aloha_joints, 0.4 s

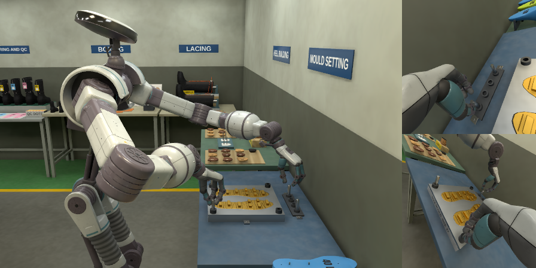R joints 74 64 -94 137 23 -53 56, 463 -132 910, 6 1 -100, 82 57 6, 0, tips 21 47 153, 33 65 155, 8 69 154. L joints 74 32 -70 79 58 -52 12, 834 73 910, 0 0 -100, -83 56 0, 25, tips 22 -35 153, 34 -81 154, 9 -81 154. Torso joints 539. Base. Camera 439 -1426 1547, -2 97 -26, 100 1 -1
[1.299, 0.552, -1.223, 1.381, 1.009, -0.914, 0.211, 0.21, 0.022, -0.035, 0.153, 0.034, -0.081, 0.154, 0.009, -0.081, 0.154, 1.285, 1.122, -1.649, 2.390, 0.410, -0.922, 0.976, 0.00, 0.021, 0.047, 0.153, 0.033, 0.065, 0.155, 0.008, 0.069, 0.154, 0.539, 0.000, 0.000, 0.000]

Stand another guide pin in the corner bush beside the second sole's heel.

[1.293, 0.548, -1.223, 1.370, 1.006, -0.905, 0.207, 0.21, 0.022, -0.035, 0.153, 0.034, -0.081, 0.154, 0.009, -0.081, 0.154, 1.285, 1.122, -1.649, 2.390, 0.410, -0.922, 0.976, 0.00, 0.021, 0.060, 0.148, 0.032, 0.059, 0.152, 0.008, 0.059, 0.149, 0.539, 0.000, 0.000, 0.000]
